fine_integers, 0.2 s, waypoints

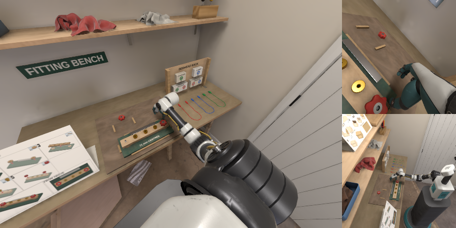R 533 -384 84, 0 0 -100, 100 10 0, 65, tips 15 8 124, 24 88 125, 7 87 125, -10 41 66, -22 40 59. Base. Head -42 46. Camera 52 -58 699, 51 -46 -73, -68 -74 0
53288,-38387,8373,21082,23273,-81,6475,1471,757,12427,2411,8762,12522,663,8702,12493,-984,4066,6555,-2179,3956,5918,0,0,0,-7412,8074

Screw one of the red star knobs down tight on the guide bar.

49274,-38910,8226,21083,23275,-33,6558,1491,649,12428,2409,8778,12522,660,8706,12489,-987,4061,6542,-2134,3953,5855,9,16,3,-7407,8072
